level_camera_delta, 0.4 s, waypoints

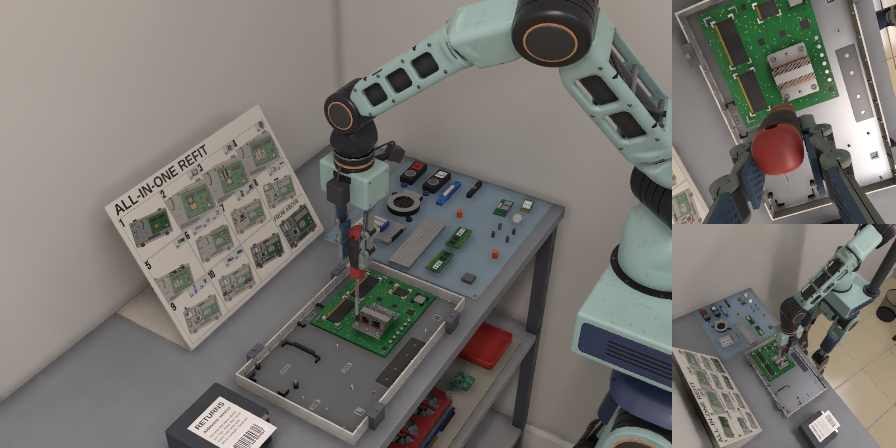R 4 882 1103, -1 100 3, 77 3 -64, 30. Base. Camera 1077, -2 60 80, 100 3 0

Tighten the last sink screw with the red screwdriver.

R500500500499395500491 B500500500
